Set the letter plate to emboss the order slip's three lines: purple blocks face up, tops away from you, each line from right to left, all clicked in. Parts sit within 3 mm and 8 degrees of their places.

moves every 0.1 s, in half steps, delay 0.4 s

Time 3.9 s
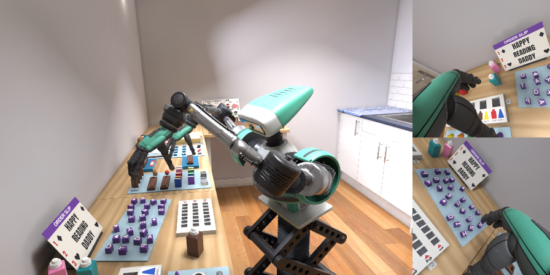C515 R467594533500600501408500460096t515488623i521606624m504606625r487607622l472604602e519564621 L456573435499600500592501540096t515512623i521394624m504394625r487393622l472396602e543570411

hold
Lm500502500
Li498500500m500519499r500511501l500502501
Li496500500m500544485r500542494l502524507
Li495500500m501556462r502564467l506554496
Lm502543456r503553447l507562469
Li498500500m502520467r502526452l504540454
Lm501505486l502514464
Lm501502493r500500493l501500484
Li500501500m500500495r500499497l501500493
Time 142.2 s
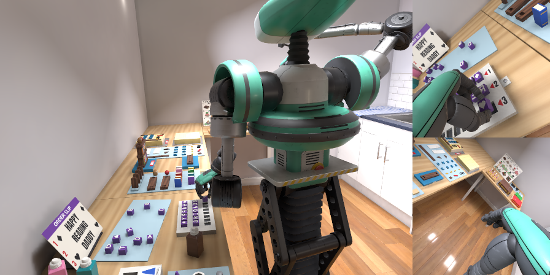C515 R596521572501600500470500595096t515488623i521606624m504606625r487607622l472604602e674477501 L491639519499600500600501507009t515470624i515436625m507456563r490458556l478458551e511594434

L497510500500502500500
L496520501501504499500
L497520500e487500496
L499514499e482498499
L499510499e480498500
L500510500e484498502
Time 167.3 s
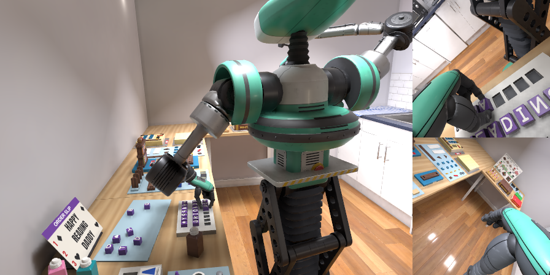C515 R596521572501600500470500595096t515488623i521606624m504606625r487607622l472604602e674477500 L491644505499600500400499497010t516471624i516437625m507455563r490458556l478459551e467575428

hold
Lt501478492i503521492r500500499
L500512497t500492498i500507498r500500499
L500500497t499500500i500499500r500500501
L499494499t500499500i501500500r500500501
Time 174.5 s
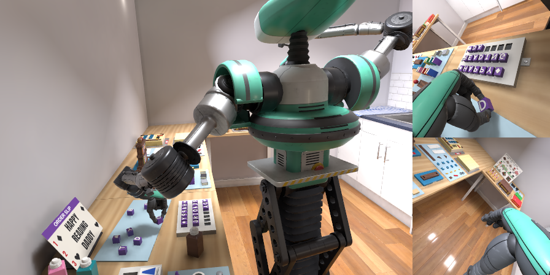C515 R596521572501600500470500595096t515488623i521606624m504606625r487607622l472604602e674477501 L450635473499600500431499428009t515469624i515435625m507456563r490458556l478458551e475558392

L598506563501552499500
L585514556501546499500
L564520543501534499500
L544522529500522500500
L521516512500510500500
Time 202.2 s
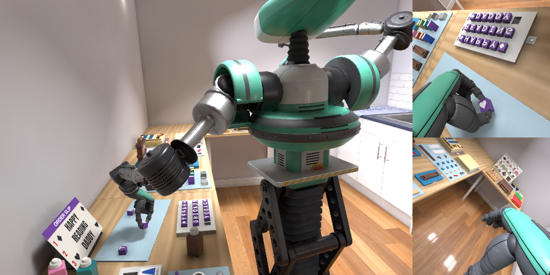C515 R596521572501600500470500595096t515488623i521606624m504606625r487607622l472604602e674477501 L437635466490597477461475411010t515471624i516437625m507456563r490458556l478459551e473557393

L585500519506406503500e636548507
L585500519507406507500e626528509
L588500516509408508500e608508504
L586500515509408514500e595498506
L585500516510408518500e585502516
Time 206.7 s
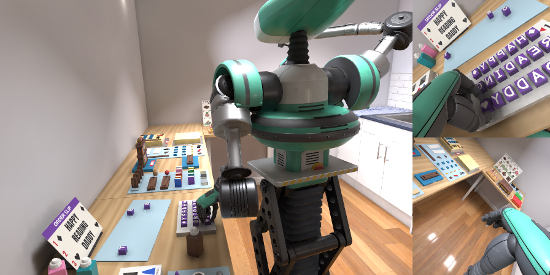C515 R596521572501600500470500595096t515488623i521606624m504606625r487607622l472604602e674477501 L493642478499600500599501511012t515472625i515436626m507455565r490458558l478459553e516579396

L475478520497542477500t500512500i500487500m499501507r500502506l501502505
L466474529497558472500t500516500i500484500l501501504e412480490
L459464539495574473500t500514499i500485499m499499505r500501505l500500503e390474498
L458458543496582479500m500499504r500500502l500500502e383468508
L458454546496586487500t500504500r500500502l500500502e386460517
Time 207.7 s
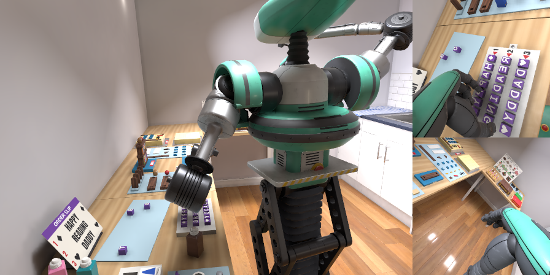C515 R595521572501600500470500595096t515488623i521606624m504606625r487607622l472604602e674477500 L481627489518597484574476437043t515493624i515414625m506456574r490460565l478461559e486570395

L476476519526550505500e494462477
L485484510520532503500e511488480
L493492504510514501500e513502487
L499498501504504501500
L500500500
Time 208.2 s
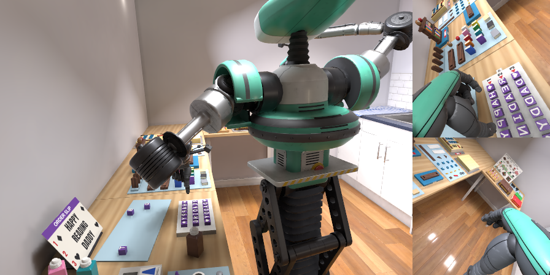C515 R596521572501600500470500595096t515488623i521606624m504606625r487607622l472604602e674477500 L473616499501600494516494402043t515493625i515414625m506456574r490460566l478461559e468553395

hold
hold
L500500500
hold
hold
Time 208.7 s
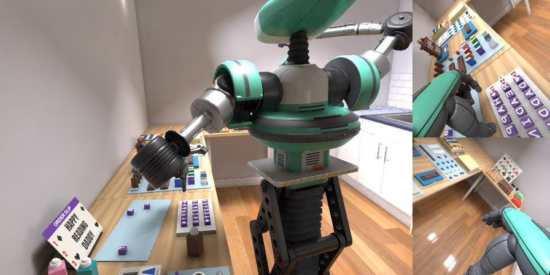C515 R596521572501600500470500595096t515488623i521606624m504606625r487607622l472604602e674477500 L471615500499600501506501400043t515493625i515414625m506456574r490460566l478461559e470552392

hold
hold
hold
hold
hold
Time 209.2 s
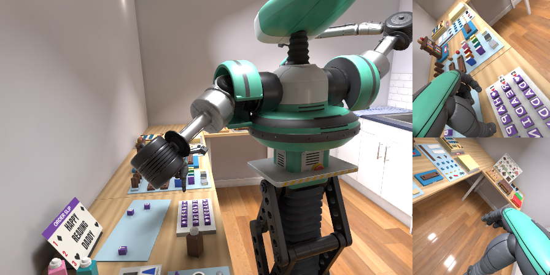C515 R596521572501600500470500595096t515488623i521606624m504606625r487607622l472604602e674477500 L471615500499600501507501400043t515493625i515414625m506456574r490460566l478461559e470552392

hold
hold
hold
hold
hold
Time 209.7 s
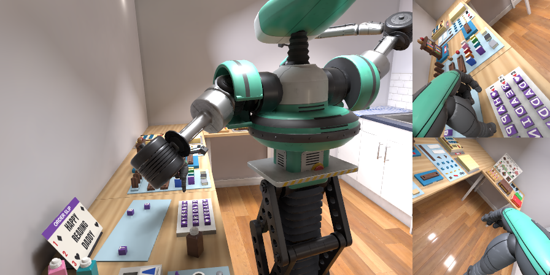C515 R596521572501600500470500595096t515488623i521606624m504606625r487607622l472604602e674477500 L471615500499600501507501400043t515493625i515414625m506456574r490460566l478461559e470552392

done
